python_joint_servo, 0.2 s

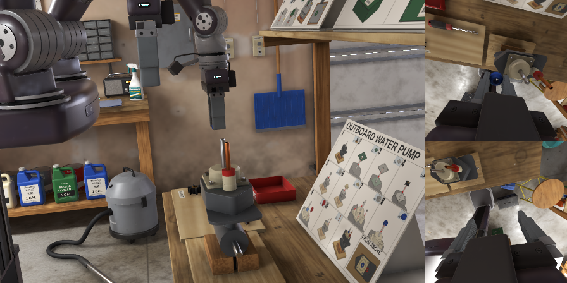R joints 28 -7 9 131 0 48 -28, 271 -300 459, -2 1 -100, 1 -100 -1, 94. L joints -30 34 12 100 1 33 30, 413 -18 315, 0 -1 -100, 1 -100 1, 29. Torso joints 984. Base. Camera 267 -1110 533, 12 97 -23, 99 -14 -7
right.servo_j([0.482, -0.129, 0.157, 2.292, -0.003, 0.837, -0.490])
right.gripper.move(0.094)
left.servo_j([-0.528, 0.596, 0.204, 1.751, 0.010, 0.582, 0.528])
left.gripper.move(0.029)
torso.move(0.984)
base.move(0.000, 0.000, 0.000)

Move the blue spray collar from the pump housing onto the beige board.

right.servo_j([0.481, -0.129, 0.157, 2.293, -0.004, 0.836, -0.488])
left.servo_j([-0.408, 0.561, 0.246, 1.820, -0.002, 0.511, 0.418])
left.gripper.move(0.000)
